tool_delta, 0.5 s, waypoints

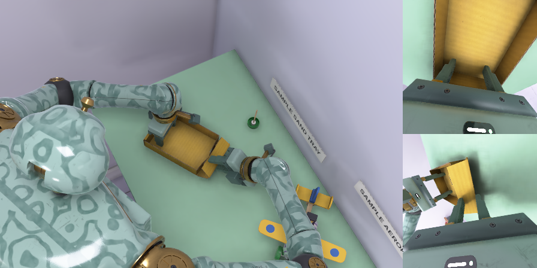R 88 1336 538, -63 68 38, 58 74 -35, 27. L -57 1369 646, 0 100 0, -46 0 -89, 63. Base. Camera 1383, 3 90 43, 100 -3 0

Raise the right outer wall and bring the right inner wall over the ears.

R500472522491500500508 L501500509501501501501 B500501501
